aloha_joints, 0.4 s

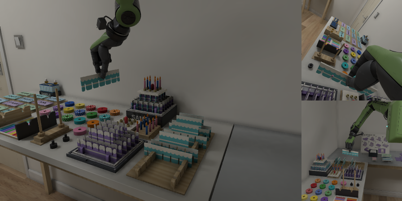R joints -50 114 104 30 59, 396 -320 251, 4 10 -99, 34 93 10, 0, tips 15 39 124, 17 53 125, 6 44 67, -10 41 59. Torso joints 904. Base. Camera -161 -729 367, 88 37 -29, 39 -92 0
[-0.866, 1.997, 1.821, 0.526, 1.034, 0.00, 0.015, 0.039, 0.124, 0.017, 0.053, 0.125, 0.006, 0.044, 0.067, -0.010, 0.041, 0.059, 0.904, 0.000, 0.000, 0.000]

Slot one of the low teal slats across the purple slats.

[-0.876, 2.114, 1.881, 0.585, 1.006, 0.00, 0.016, 0.045, 0.123, 0.017, 0.047, 0.124, 0.006, 0.044, 0.067, -0.010, 0.041, 0.059, 0.904, 0.000, 0.000, 0.000]
